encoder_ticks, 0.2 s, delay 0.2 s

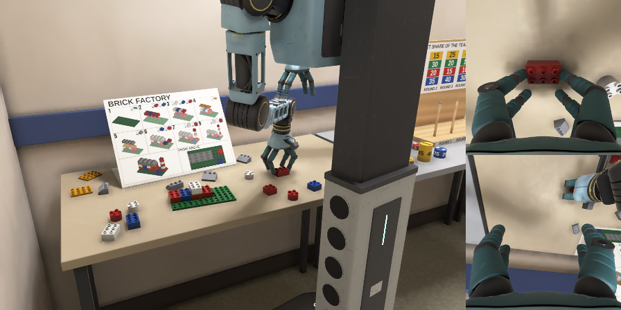R joints 42 54 -56 127 -115 100 153, 367 -187 256, 0 0 -100, 0 100 0, 112, tips 19 -66 131, 19 66 131, -19 66 131, -19 -66 131. L joints 8 -3 -59 79 1 -82 -37, 304 -61 22, 9 -1 -100, 11 99 0, 44, tips 18 30 130, 19 -31 131, -19 -28 130, -19 28 130. Torso joints 813. Base. Camera -605 715 510, 79 -51 -35, -55 -84 -2
2526,2658,1414,3492,735,3183,3785,112,19,-66,131,19,66,131,-19,66,131,-19,-66,131,2144,2015,1372,2942,2065,1114,1627,44,18,30,130,19,-31,131,-19,-28,130,-19,28,130,813,0,0,2048

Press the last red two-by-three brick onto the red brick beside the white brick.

2526,2658,1414,3492,735,3183,3785,112,19,-66,131,19,66,131,-19,66,131,-19,-66,131,2143,2021,1373,2976,2066,1085,1626,29,18,25,131,19,-22,130,-19,-23,130,-19,23,130,813,0,0,2048
